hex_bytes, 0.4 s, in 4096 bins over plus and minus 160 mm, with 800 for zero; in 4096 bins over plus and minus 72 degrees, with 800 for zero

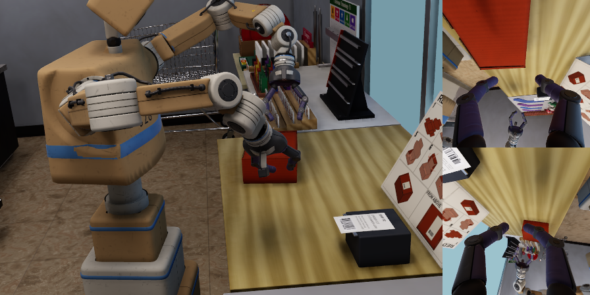R 100 490 1198, 33 74 59, -94 19 29, 25, tips 0 -21 146, 0 20 147. L 152 490 1589, -7 87 -49, 99 0 -14, 66, tips 0 42 146, 0 -41 146. Base. Camera 669, -2 34 94, 100 7 0

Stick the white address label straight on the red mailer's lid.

7EF806803800800800CD680080080080080080080E7FA7F78008008007988008008008008008008B450B7F1
